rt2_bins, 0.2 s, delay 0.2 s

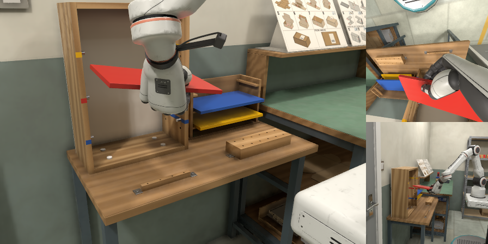R 581 149 286, 73 -66 -15, -5 17 -98, 5, tips 21 54 176, 29 82 177, 6 79 178, -18 77 172, -38 78 155. Base. Camera -87 561 480, 80 -49 -35, -52 -85 0

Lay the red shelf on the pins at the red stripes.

0 130 128 128 128 128 128 255 128 128 128 128 128 128 128 128 128 128 128 128 128 128 128 128 128 128
